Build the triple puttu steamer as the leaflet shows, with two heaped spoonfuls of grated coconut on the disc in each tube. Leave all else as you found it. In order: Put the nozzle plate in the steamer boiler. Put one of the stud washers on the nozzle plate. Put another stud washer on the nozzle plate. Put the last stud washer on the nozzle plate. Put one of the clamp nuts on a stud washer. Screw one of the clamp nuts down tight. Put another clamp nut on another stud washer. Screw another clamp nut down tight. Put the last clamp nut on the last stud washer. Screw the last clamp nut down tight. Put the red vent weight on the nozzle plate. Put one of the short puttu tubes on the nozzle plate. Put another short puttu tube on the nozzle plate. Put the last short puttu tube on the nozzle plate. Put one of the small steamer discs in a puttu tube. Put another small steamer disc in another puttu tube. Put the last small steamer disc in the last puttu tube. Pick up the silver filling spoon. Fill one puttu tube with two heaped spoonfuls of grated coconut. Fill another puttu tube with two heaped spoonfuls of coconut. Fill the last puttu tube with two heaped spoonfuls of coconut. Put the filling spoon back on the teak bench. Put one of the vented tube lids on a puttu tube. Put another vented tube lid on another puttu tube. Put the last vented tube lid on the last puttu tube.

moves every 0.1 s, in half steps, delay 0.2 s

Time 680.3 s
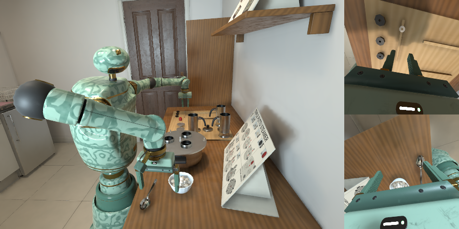C520 R483611376500600500402500517110e421525355 L519625644499600499599501489034e454564618

L500520520
L501512510
hold
hold
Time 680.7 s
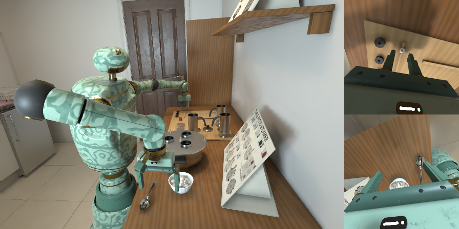C520 R483611376500600500401500517110e421525355 L519632652500600499600500491034e457566617

hold
hold
hold
L500514498
L500526498
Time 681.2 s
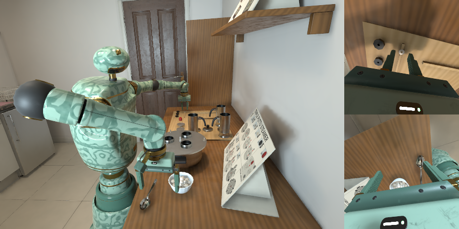C520 R483611376500600500401500517110e421525355 L519633653500600500600500491034e458566616

L500528500
L498522500
L498514500
L498508500
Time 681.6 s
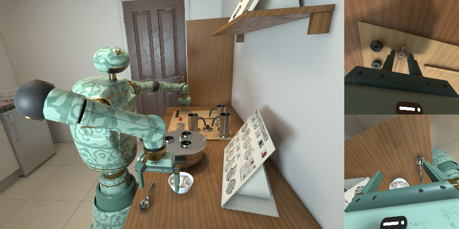C520 R483611376500600500401500517110e421525355 L519638652500600500600500491034e459569616

hold
hold
L500498500500498500466
hold
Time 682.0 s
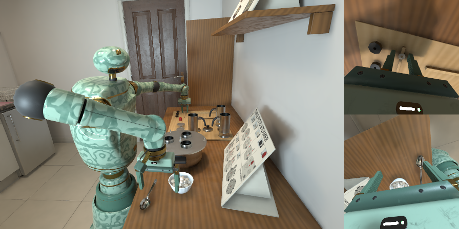C520 R483611376500600500401500517110e421525355 L519639652500600500600500491034e459569616

L500498500500500500500
hold
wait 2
L500484500
L498468494
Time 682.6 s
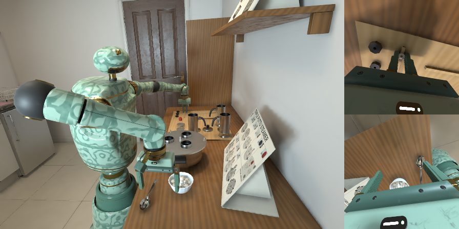C520 R483611376500600500401500517110e421525355 L519639653500600500600500492017e459569616

L491458463500506500500
L486454429500512500500
L478454398500516500500
L475460380498518500500
